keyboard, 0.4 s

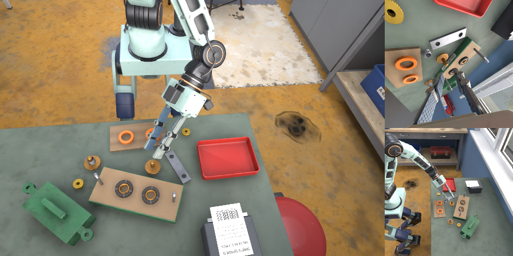R -49 571 306, -45 63 -63, 62 -29 -73, 32. Base. Camera 660, 7 84 54, 100 -9 0

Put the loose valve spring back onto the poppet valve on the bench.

> d9 f5 w19 i10 e24 l30
